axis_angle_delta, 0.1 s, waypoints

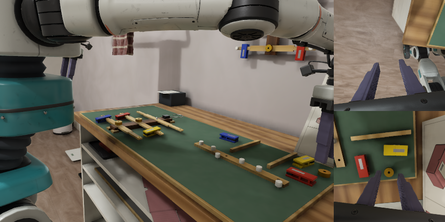R 461 -647 66, 0 0 -100, 88 -48 0, 38. L 378 406 140, -24 -1 -97, 5 -100 0, 45. Base. Camera -180 -663 279, 76 61 -23, 63 -78 4

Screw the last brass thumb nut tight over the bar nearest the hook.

right position: 0.0 0.0 -2.3; rotation: 0.10 0.29 -0.95 0.3
left position: 0.0 0.1 0.0; rotation: 0.50 -0.34 -0.80 0.3
base: -0.1 0.0 0.0
